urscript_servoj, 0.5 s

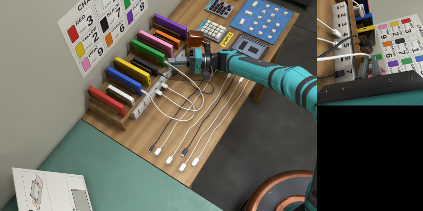R joints 30 13 115 -71 -67 138, 811 -206 110, 86 51 0, 0 0 100, 11. Camera 380 472 1199, 30 -39 -87, -86 -51 -6
servoj([0.5198, 0.2249, 1.9985, -1.2314, -1.1689, 2.4141])
rq_move(230)

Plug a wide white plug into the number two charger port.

servoj([0.5390, 0.2129, 2.0130, -1.2442, -1.1841, 2.4182])
rq_move(195)
